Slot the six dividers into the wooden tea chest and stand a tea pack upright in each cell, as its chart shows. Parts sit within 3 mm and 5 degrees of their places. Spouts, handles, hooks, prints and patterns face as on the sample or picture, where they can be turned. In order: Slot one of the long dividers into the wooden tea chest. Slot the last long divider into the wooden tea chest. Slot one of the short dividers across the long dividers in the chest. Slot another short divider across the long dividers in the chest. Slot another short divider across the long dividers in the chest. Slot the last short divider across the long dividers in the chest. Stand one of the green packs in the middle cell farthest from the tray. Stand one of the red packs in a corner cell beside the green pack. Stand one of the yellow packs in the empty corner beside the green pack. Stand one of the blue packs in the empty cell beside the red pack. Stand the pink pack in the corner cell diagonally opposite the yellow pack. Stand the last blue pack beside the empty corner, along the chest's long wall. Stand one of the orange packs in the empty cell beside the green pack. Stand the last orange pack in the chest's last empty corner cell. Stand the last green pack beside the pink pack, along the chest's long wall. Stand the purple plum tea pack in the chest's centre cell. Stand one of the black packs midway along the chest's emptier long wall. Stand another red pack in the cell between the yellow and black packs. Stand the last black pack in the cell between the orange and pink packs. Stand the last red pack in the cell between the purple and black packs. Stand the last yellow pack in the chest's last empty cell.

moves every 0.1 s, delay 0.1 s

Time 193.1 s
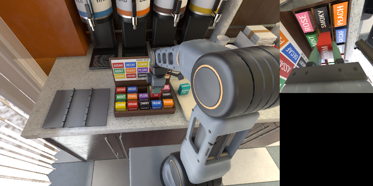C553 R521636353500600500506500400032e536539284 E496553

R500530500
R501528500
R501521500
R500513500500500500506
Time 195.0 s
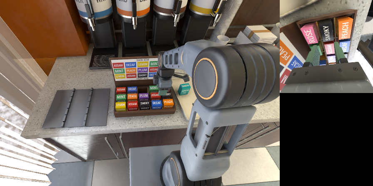C553 R534636357499600501508501400043e540540287 E496553

R560500520500496499500
R561501520500496499500
R562500520500496499500
R561500520500496499500
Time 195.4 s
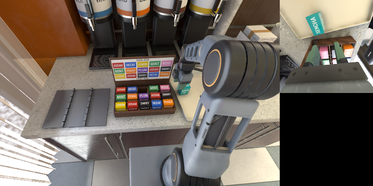C553 R562636366499600500515500401043e547543294 E496553

R561501520500497499500
R561501520500497499500
R560501520500497500500
R561501520500497500500
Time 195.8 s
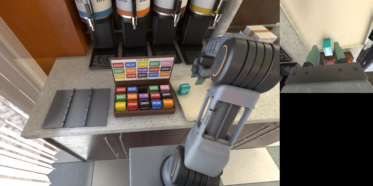C553 R584635373500600500519500402043e558549304 E496553

R561501521
R560502520
R554505518
R546509515
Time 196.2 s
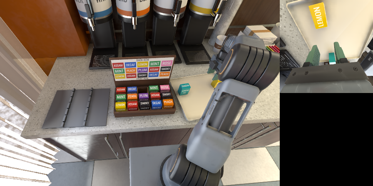C553 R609636381499600500521500402043e570561312 E496553

R530511511
R516512507
R505508503
hold
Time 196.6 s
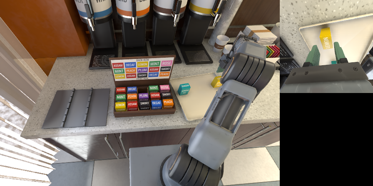C553 R620640385500600500521500402043e576569316 E496553

hold
hold
R497508499
R496517497
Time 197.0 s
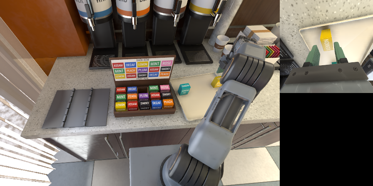C553 R620641385500600500521500402043e576569316 E496553

R497523498
R499521499501499500487
R500515500
R500507500500500499500
